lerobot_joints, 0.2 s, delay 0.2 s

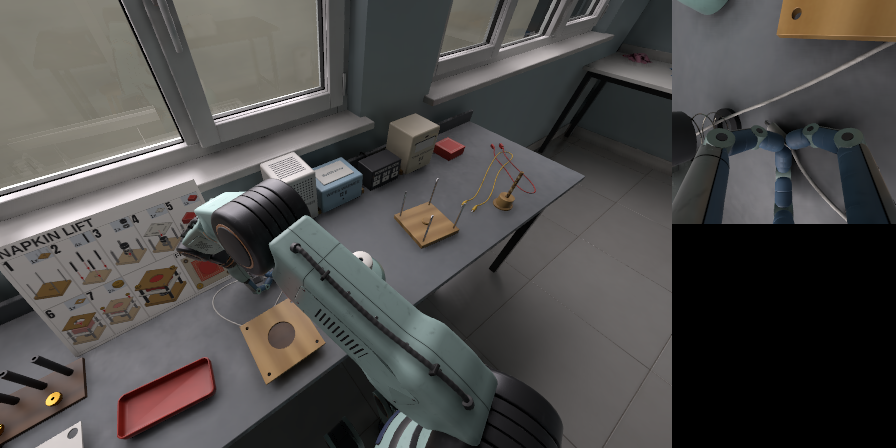R joints -18 55 72 -30 68 -35, 509 72 7, -17 -50 -85, 28 80 -53, 5, tips 0 -9 130, 10 5 132, -10 5 132. Torso joints 212. Base. Camera 41 165 720, 56 -39 -74, -57 -82 0
{"j1.pos": -18.3, "j2.pos": 54.8, "j3.pos": 71.7, "j4.pos": -30.3, "j5.pos": 68.1, "j6.pos": -34.8, "grip.pos": 4, "thumb_x.pos": 0.0, "thumb_y.pos": -8.8, "thumb_z.pos": 130.3, "index_x.pos": 10.1, "index_y.pos": 5.5, "index_z.pos": 132.3, "middle_x.pos": -10.1, "middle_y.pos": 5.0, "middle_z.pos": 132.5, "t1.pos": 212.5, "forward.pos": 0.0, "left.pos": 0.0, "turn_left.pos": 0.0}

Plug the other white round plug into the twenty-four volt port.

{"j1.pos": -18.3, "j2.pos": 53.8, "j3.pos": 72.1, "j4.pos": -30.1, "j5.pos": 68.6, "j6.pos": -35.1, "grip.pos": 0, "thumb_x.pos": 0.0, "thumb_y.pos": -6.7, "thumb_z.pos": 130.8, "index_x.pos": 2.1, "index_y.pos": 2.5, "index_z.pos": 127.3, "middle_x.pos": -0.9, "middle_y.pos": 2.1, "middle_z.pos": 126.6, "t1.pos": 212.5, "forward.pos": 0.0, "left.pos": -0.2, "turn_left.pos": 0.0}
